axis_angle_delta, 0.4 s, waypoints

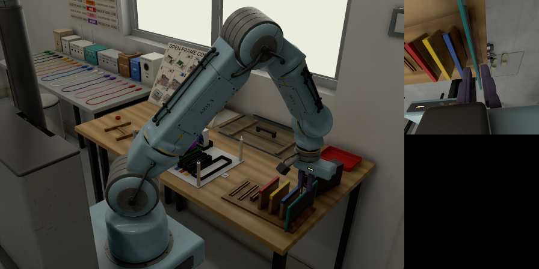R 477 -196 123, 0 0 -100, 6 -100 0, 14. Base. Camera -359 -614 742, 64 61 -46, 69 -72 0

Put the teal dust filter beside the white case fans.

position: 0.1 -0.1 -2.2
base: 0.0 0.0 0.0
